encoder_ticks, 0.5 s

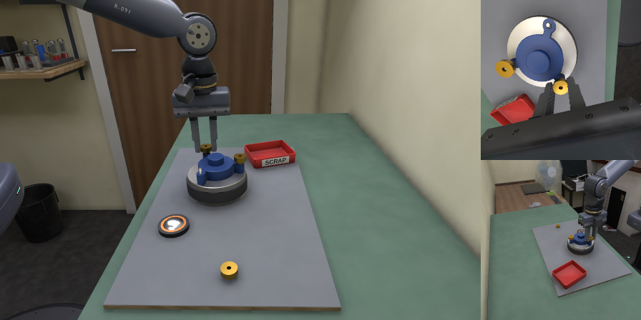R joints 3 46 69 1 65 -81, 594 -25 96, 1 1 -100, -98 22 0, 23. Torso joints 480. Camera 496 -613 365, 25 85 -46, 95 -30 -3
2081,2570,2836,2056,2783,1130,23,480

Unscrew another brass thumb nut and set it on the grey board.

2080,2566,2837,2049,2782,435,12,480
